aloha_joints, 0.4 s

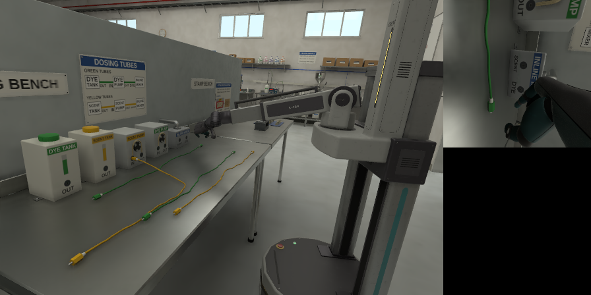R joints 17 75 149 -55 -33 0, 733 -325 78, -4 -79 -61, 100 -1 -5, 16, tips 14 23 123, 15 72 123, 6 36 87, -9 32 78, -18 32 70. Torso joints 682. Base. Camera 463 1175 443, 9 -96 -27, -99 -11 6
[0.293, 1.306, 0.149, -0.958, -0.572, -0.002, 0.17, 0.014, 0.023, 0.123, 0.015, 0.072, 0.123, 0.006, 0.036, 0.087, -0.009, 0.032, 0.078, -0.018, 0.032, 0.070, 0.682, 0.000, 0.000, 0.000]

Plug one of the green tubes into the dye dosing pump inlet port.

[0.247, 1.309, 0.194, -1.091, -0.833, 0.246, 0.17, 0.014, 0.023, 0.122, 0.015, 0.072, 0.123, 0.006, 0.036, 0.087, -0.009, 0.032, 0.078, -0.018, 0.032, 0.070, 0.682, 0.000, 0.000, 0.000]
